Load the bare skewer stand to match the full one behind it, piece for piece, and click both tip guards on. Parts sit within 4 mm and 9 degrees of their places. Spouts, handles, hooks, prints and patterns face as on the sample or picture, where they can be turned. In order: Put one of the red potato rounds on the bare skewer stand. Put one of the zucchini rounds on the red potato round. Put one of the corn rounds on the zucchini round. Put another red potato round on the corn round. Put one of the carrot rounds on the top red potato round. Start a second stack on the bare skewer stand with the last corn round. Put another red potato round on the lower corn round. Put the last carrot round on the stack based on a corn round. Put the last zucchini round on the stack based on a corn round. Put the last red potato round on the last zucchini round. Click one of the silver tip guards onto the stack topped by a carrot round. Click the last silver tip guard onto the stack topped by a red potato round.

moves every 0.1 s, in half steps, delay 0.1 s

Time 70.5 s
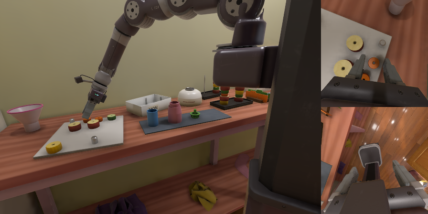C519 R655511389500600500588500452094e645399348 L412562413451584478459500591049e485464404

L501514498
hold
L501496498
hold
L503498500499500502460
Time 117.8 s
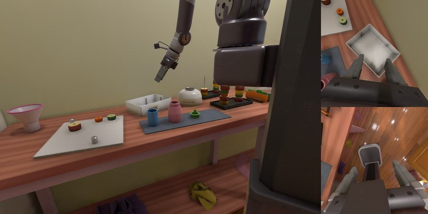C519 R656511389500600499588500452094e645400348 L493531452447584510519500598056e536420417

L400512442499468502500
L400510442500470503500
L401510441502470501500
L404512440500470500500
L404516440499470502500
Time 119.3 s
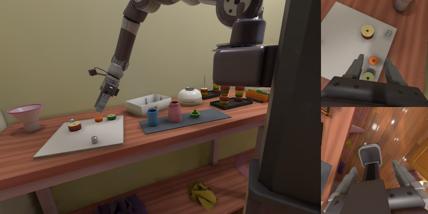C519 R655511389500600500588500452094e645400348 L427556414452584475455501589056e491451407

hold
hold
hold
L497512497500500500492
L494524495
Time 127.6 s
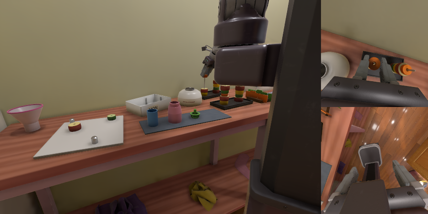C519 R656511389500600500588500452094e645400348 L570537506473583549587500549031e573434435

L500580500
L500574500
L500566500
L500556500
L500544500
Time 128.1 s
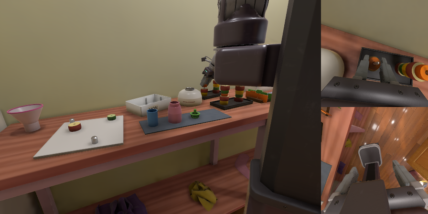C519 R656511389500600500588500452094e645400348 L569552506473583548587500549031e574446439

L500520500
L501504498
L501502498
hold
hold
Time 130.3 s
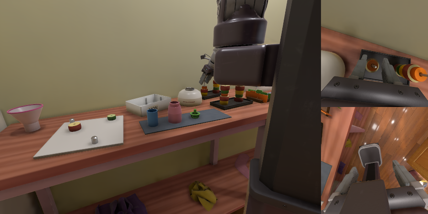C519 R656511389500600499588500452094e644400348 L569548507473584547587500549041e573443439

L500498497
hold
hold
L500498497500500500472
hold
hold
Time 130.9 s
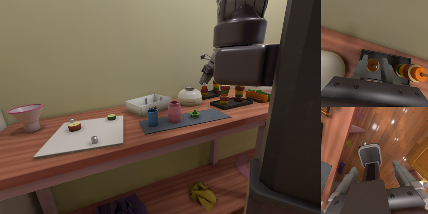C519 R656511389500600499588500452094e644400348 L569548507473584547587500549020e573443439

hold
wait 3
L500506497
L500516497
L501522498
L501520498
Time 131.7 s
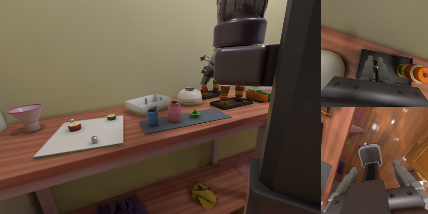C519 R656511389500600500588500452094e644400348 L569551507473584547587500549013e573445440

L501522496
L500530497
L500532497
hold
hold
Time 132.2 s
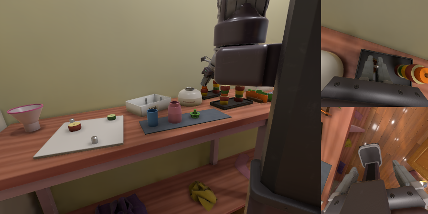C519 R656511388500600500588500452094e645400348 L569551507473583549587500549013e574447440

L500522497
L500514497
L500504497
L501496496
L501494496
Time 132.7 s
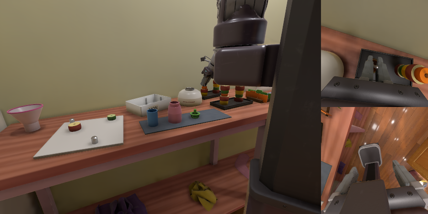C519 R656511389500600499588500452094e645400348 L569551507473584547587500549013e574446440

hold
hold
hold
L500498497500500500540
L498498499500500500540
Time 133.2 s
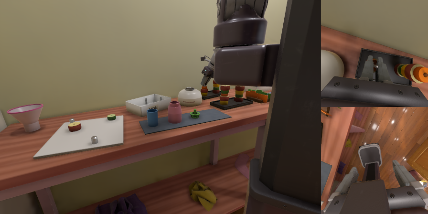C519 R656511389500600500588500452094e644400347 L569550507473584547587500549015e574445440

L498498499500500500525
L500498497
L501494496
L505478491
L508458483
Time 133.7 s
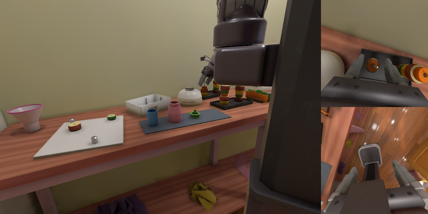C519 R656511389500600499588500452094e644400347 L569550507473584547587500549055e574445440

L513430474
L514408467
L513398462500496500500
L502402456500490500500
L469430446500482500500
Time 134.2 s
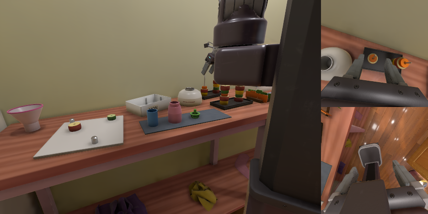C519 R656511389500600499588500452094e644400348 L572529500473584547586499550055e574428431

L434462439499476502500
L410492437499472502500
L400508439500472500500
L399514441498470499500
L397516440497468500500
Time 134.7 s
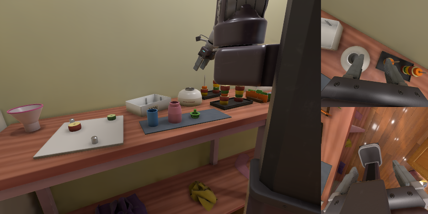C519 R656511389500600499588500452094e644400348 L553523485464584541573499568055e567417422

L398516438499466502500
L398514438500466503500
L398514438499466502500
Re500502500 L400514439500464500500e452502502
L400514439500464500500
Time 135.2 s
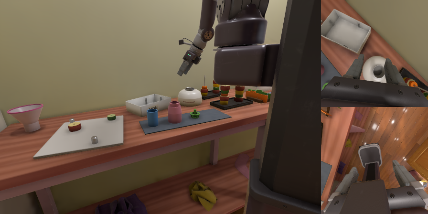C519 R656511389500600499588500452094e645400348 L526527470453584527550500587055e555417420

L399514437499464502500
L399514437499464502500
L400514437500462503500
L401514438500462503500
L401514438499464502500
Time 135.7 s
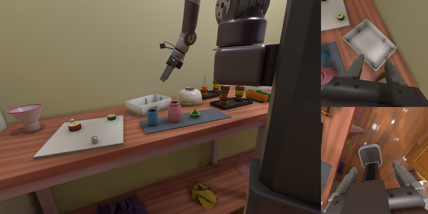C519 R656511389500600499588500452094e644400348 L503531456447584512523500597055e541419420

L401512438500464500500
L401512438500464500500
L401514438500466503500
L401514438500468503500
L404520438499468502500
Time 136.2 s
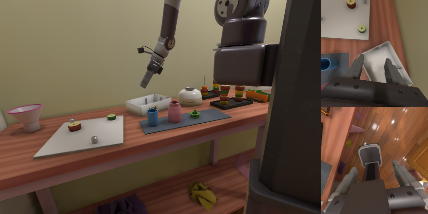C519 R655511389500600500588500452094e644400348 L477535441446584495491500600055e524424417

L405528439499468502500
L410538443499470502500
L413546445500472503500
L418554449500474503500
L427556454502478501500
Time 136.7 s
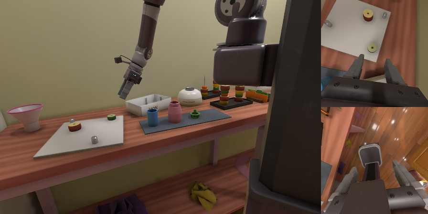C519 R655511389500600500588500452094e645400348 L450546425450584479462500592055e507435414

L444550465
L462538474499496502500
L480518486499498502500
L494504495
hold
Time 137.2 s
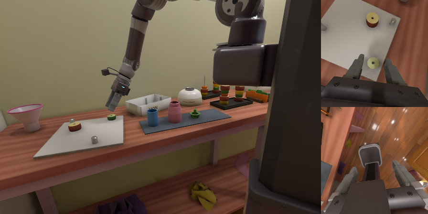C519 R655511389500600500588500452094e645400347 L439556418452584475454501589055e496447411

hold
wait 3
L503498500
hold
hold
hold
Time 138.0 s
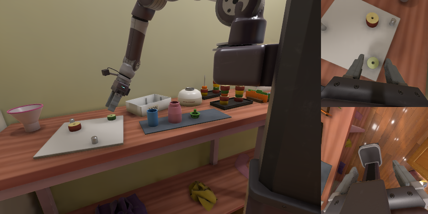C519 R655511389500600500588500452094e645400348 L439556418452584475454500589055e496447412

L500512497
L498526496
L497532497502500501500
L500534497
L501530498
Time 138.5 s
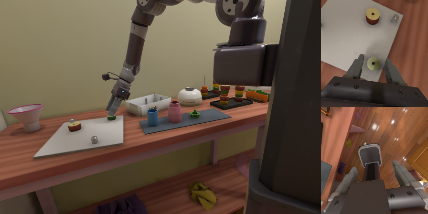C519 R655511389500600500588500452094e645400348 L439561418452584475454500589055e495452412

L503526500
L502514501
hold
L501498498
hold
L501498498500500500496
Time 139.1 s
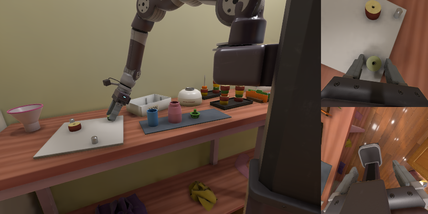C519 R655511389500600500588500452094e645400348 L439567418451584475454500589055e495457412

hold
L501498498500500500496
hold
L501498498500500500496
hold
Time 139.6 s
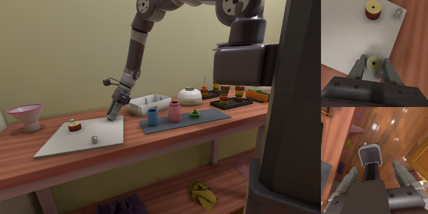C519 R655511389500600500588500452094e645400348 L439567418452584475454500589047e494457412

L501498498500502500496
hold
L501498498500500500496
hold
hold
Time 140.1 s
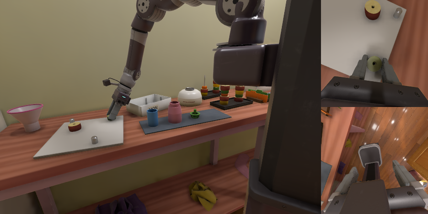C519 R655511389500600500588500452094e645400348 L439567418451584475455500589038e494457412

L503496500502500501496
hold
L501498498500500500500
hold
L501498498500500500496
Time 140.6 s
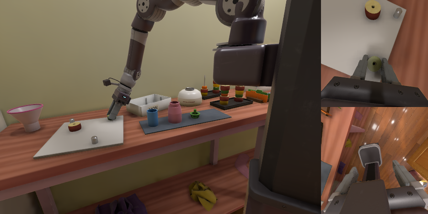C519 R655511389500600500588500452094e645400348 L439567418451584476455499589036e495457412

L503494497
L503476497
L504456501
L518434507500504500500
L533418516500508500500
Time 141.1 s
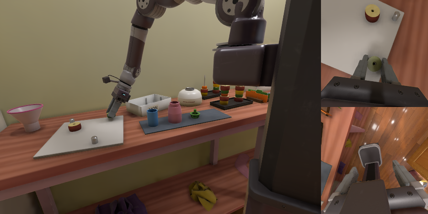C519 R655511389500600499588500452094e645400348 L439562418451584476455499589036e495453412

L551416529500516500500
L568424537498522499500
L578436543498526499500
L583446547498528499500
L588456551498530499500
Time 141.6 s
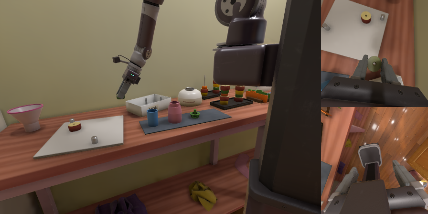C519 R656511389500600499588500452094e645400348 L453542426448584484470499595036e508433413

L591466553500532500500
L595474554501532498500
L597478555500534497500
L597482555498536499500
Re500502500 L597482555500536500500e557478513
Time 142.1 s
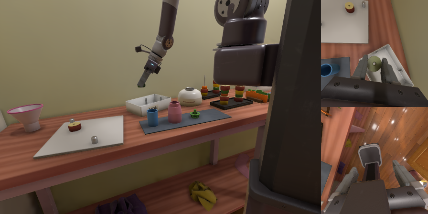C519 R656511389500600499588500452094e644400348 L476534440445584499498500600036e525422415

L597480555501536498500
L598480557501536498500
L598480557501538498500
L598480557501538498500
L598480557498536499500
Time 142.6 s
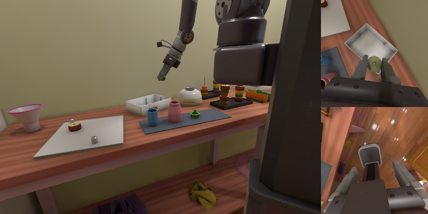C519 R656511389500600499588500452094e644400347 L501529455448583517531500595036e541417417

L598482557498536499500
L598486557501536498500
L600488555501536498500
L600490555501536498500
L600494555501534498500
